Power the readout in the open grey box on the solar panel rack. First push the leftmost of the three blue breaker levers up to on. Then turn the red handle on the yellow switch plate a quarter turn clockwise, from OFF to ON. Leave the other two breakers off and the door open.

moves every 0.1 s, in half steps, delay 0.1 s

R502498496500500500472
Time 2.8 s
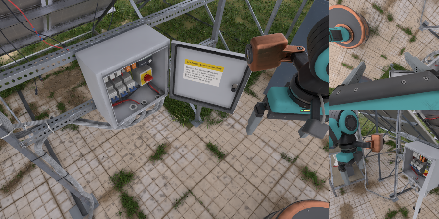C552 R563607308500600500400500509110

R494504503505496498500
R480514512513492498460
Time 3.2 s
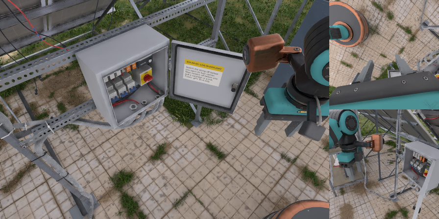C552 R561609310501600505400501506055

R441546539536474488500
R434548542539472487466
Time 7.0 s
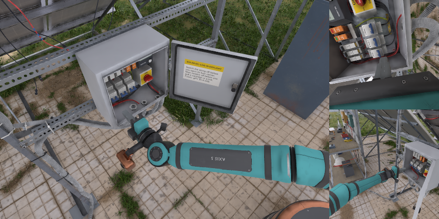C552 R460662369436500577498600498000

R501496498500500500500
hold
hold
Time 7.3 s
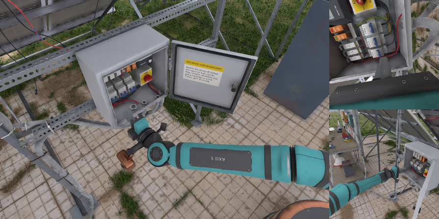C552 R460662369436500577498600498000

R490496515
R475496530
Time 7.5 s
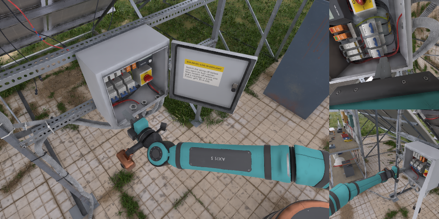C552 R459662369436500577498600498000

R461498547
R456498553
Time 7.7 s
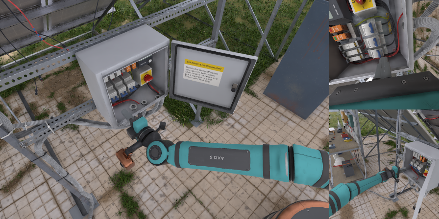C552 R457662372436500577498600498000

R462498550
R469496540
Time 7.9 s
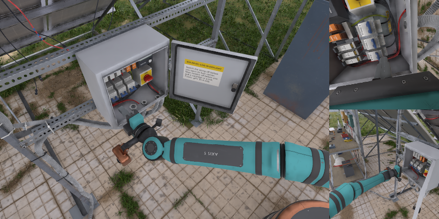C552 R453662376436500577498600498000

R480492525
R488484514
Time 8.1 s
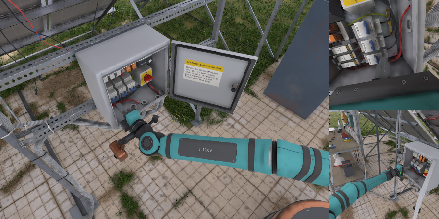C552 R451662380436500577498600498000

R495478504
R499474502
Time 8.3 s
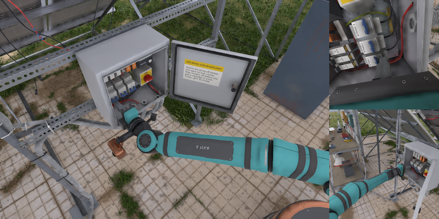C552 R450661381436500577498600498000

R503474499
R503470499
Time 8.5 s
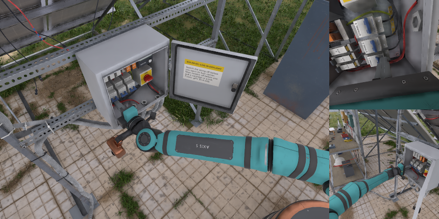C552 R450660381436501577498600498000

R503464499
R503462499
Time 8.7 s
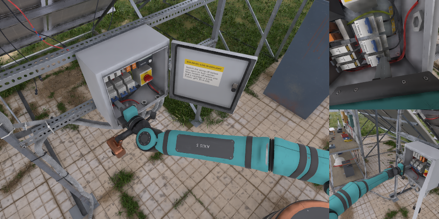C552 R450660381436501577499600498000

hold
R500488500
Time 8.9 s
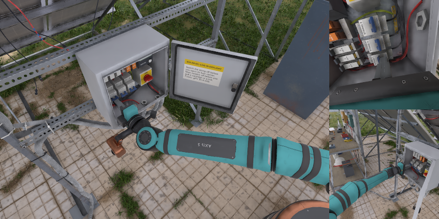C552 R450656381436501577498600498000

hold
R500492500
hold
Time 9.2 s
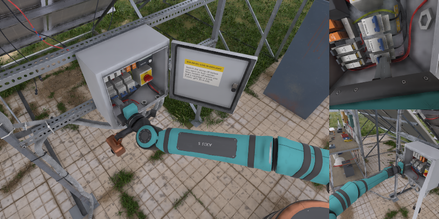C552 R450656381436501577498600498000

hold
R506494492
R514498487
R531496480
R548496482
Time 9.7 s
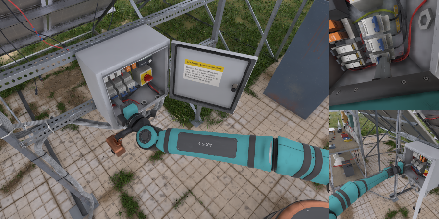C552 R451656380436500577498600498000

R572496505
R594494532500500500536
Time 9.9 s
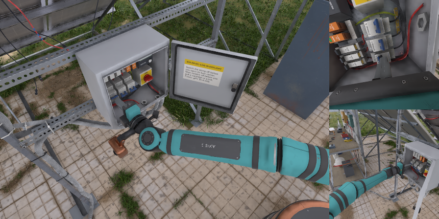C552 R453656379436500577498600498000

R609494556
R613494569
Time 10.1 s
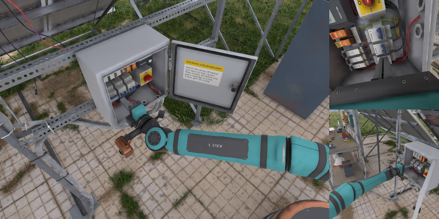C552 R462656382436500577498600499023

R607498575
R600498580
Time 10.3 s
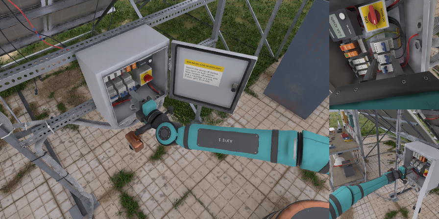C552 R471655387436500577498600498036

R587498580
R569496575
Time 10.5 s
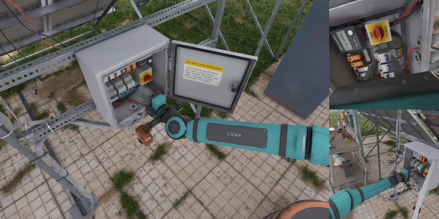C552 R479656394436500577498600498036

R537498567
R509498559
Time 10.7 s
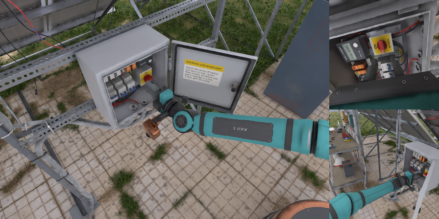C552 R484656400436500577498600498036

R490498544
R485498533
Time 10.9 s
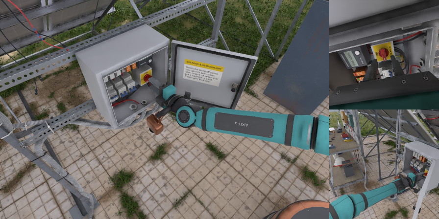C552 R485656405436500577498600498036

R488496518
R493494510
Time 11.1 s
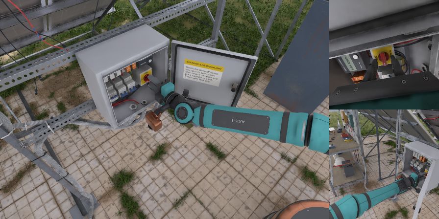C552 R483656408436500577498600498036

hold
R500496500
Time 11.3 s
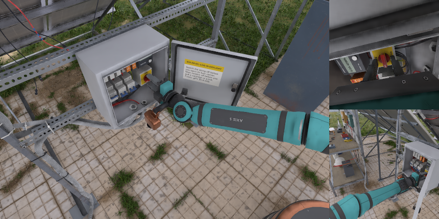C552 R483656409436500577498600498036

hold
R501496498500500500464
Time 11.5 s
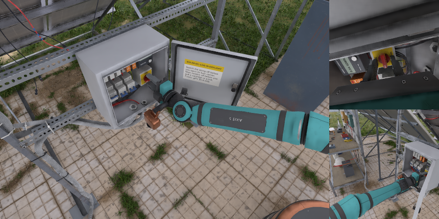C552 R483656409436500577498600498036

hold
hold
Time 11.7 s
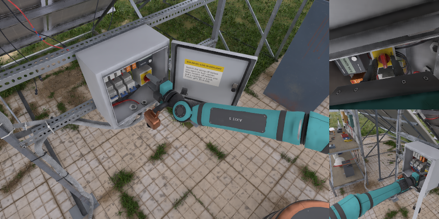C552 R482656409436500577498600498019

hold
hold
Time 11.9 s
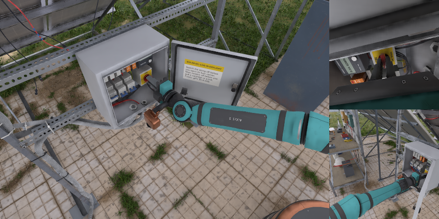C552 R482656409436500577498600498011

hold
R501496498492500511500
R501496498478500529500
R501496498457500554500
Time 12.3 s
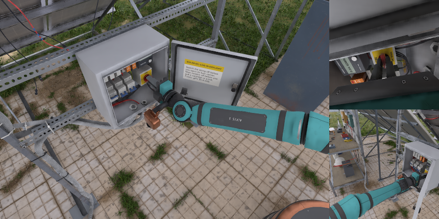C552 R482656409436500577496600497011

R501496498435500579500
R501496498421500598500
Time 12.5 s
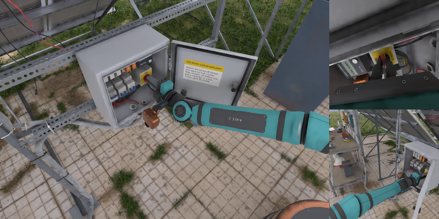C552 R482656409436500577481597485011

R502496496412500610500
R502496496412500610500
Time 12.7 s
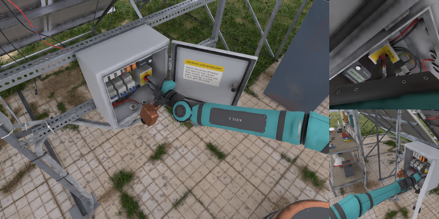C552 R482656409436500577456582464011

R502496496414500606500
R501496498423500597500
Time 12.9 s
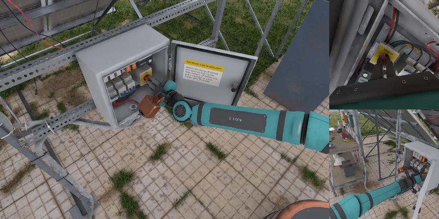C552 R482656409436500577435554446011

R501496498433500582500
R501496498453500559500
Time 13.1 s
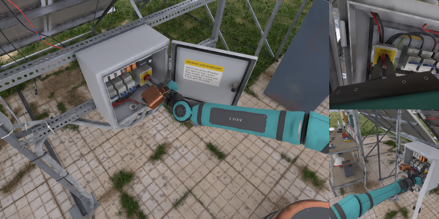C552 R482656409436500577425522438011

R501496498473500533500
hold
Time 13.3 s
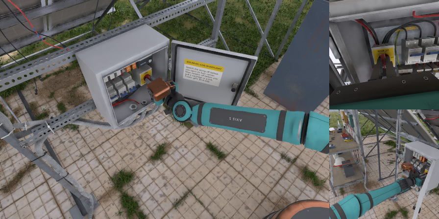C552 R482656409436500577423500436011

hold
R502496496498500504500
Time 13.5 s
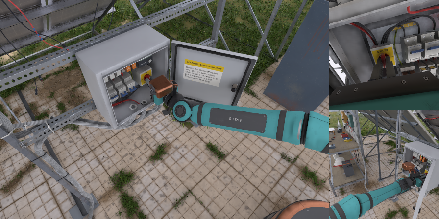C552 R482656409436500577423497436011

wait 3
R501496498498500504525
hold
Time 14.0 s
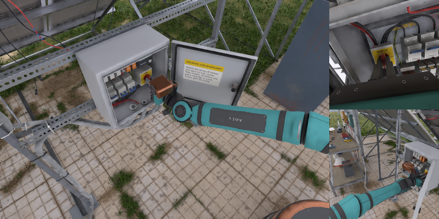C552 R482656409436500577423497436011

hold
hold
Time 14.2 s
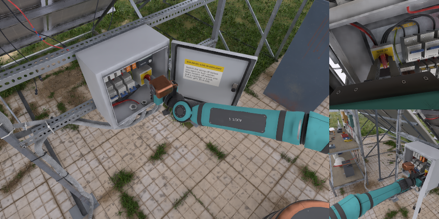C552 R482656409436500577423496436036

R505496496
R511496488
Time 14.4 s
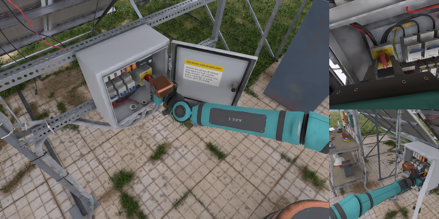C552 R482656409436500577423496436036

R521496473
R537496452
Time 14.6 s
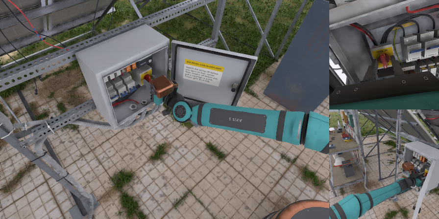C552 R483656408436500577423496436036

R551496430
R561494408
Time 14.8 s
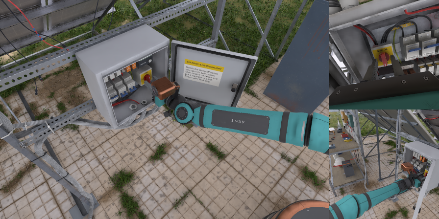C552 R486656405436499577423496436036

R565496392
R560496387
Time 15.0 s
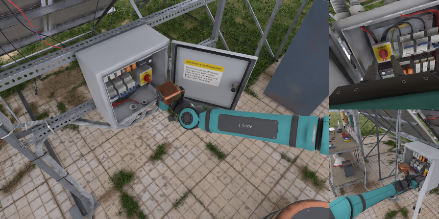C552 R491656397436499577423496436036

R552496390500502500540
R537496409500502500540
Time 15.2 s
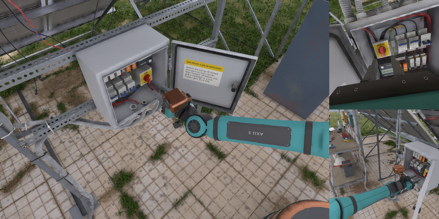C552 R496656388436499577423496436036

R525498432498500499540
R514498460498500499540
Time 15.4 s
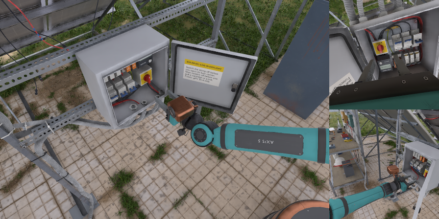C552 R498656381437499577423496437074

R509498480498500499529
R502496492500500500500
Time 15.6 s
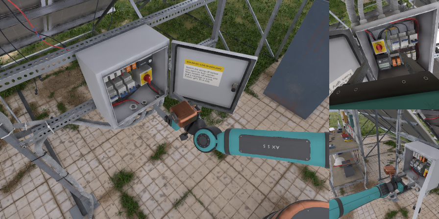C552 R500656378436500577423495437110

hold
hold
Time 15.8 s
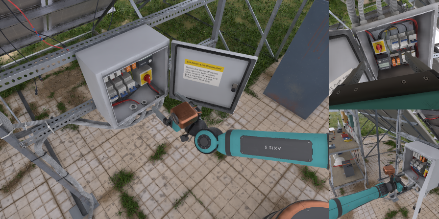C552 R500656377437500577423495437110

hold
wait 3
R504496497
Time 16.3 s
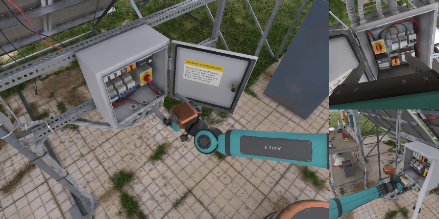C552 R500656377436500577423496437110

R505494496
hold
hold
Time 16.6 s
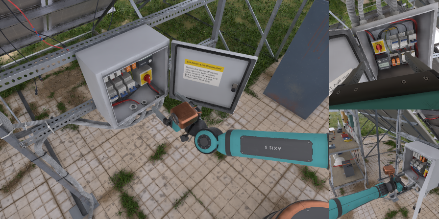C552 R500655377436500577423496437110

hold
hold
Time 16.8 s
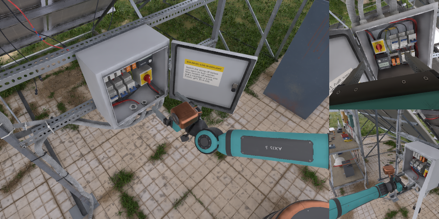C552 R500655377436500577423496437110

hold
hold
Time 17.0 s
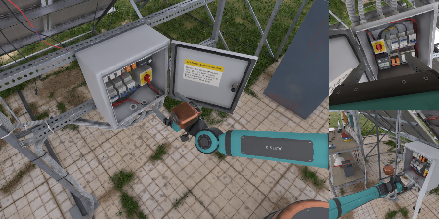C552 R500655377436500577423496437110

hold
hold
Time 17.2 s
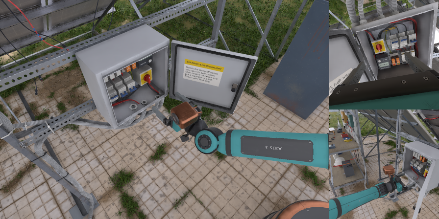C552 R500655377436500577423496437110

hold
hold
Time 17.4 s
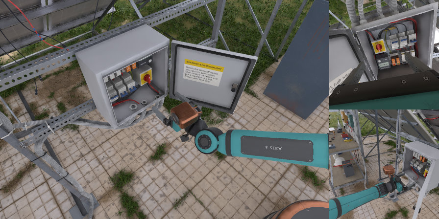C552 R500655377436500577423496437110

done
